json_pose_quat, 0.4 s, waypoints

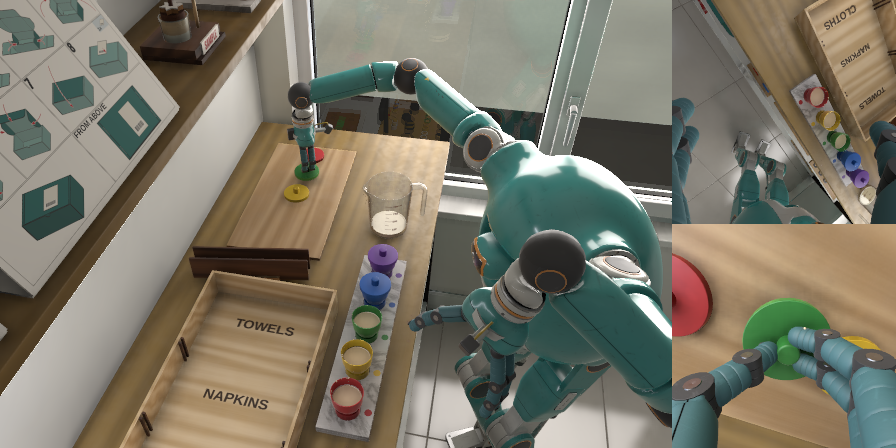R 416 -638 60, 0 -1 -100, 4 100 -1, 8, tips 0 -12 145, 12 11 146, -12 14 146. L 440 367 438, 34 -17 -93, 40 -86 31, 126, tips 0 75 145, 12 -74 147, -12 -74 147. Base. Camera 722 814 1170, -19 -71 -67, -96 29 -3
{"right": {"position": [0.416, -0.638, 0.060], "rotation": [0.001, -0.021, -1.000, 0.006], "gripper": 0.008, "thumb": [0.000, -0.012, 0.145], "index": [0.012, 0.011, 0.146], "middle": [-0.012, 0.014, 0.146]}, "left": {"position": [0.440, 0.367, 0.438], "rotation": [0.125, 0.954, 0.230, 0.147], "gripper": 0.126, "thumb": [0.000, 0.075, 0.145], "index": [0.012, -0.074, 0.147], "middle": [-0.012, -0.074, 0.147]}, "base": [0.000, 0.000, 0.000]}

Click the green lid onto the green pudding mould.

{"right": {"position": [0.421, -0.550, 0.088], "rotation": [0.002, -0.021, -1.000, 0.006], "gripper": 0.000, "thumb": [0.000, -0.004, 0.142], "index": [0.012, 0.005, 0.144], "middle": [-0.012, 0.008, 0.144]}}
